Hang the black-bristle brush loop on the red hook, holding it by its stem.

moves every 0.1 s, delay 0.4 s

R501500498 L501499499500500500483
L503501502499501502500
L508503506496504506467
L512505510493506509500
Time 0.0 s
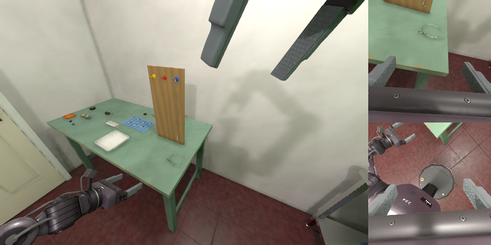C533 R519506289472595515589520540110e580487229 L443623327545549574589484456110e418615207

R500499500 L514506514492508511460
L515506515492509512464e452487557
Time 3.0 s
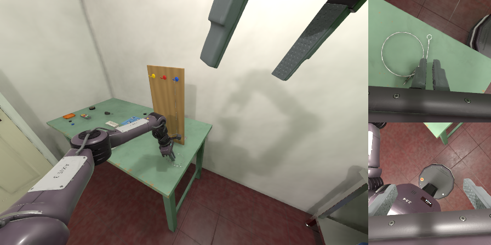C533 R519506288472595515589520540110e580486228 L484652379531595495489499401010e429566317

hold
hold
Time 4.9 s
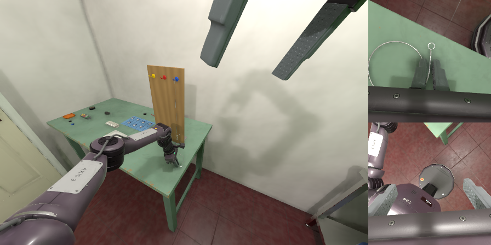C533 R519506288472595515589520540110e580487228 L489667379531595495486500401010e439573318

hold
hold
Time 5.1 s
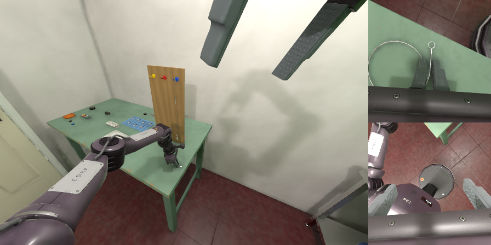C533 R519506288472595515589520540110e580487228 L489667379531595495486500401010e439573318

hold
hold
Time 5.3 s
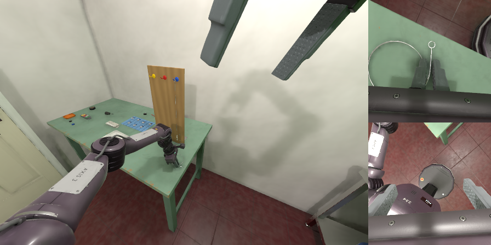C533 R519506289472595515589520540110e580487228 L489667379531595496486500401010e439573318

hold
L499500496
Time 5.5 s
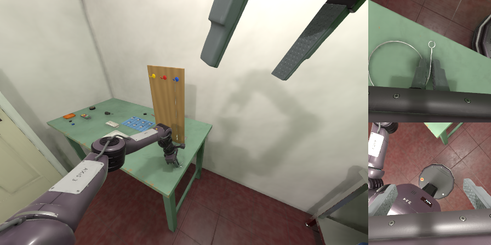C533 R519506289472595515589520540110e580487228 L489667379530595496486500401009e439573318

L498495496500497501500
L498488495501493501500
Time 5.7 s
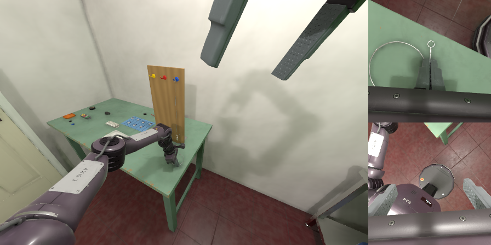C533 R519506289472595515589520540110e580487228 L489667380530595496486501401001e439573318

L497477496503488502500
L496468497505484502500
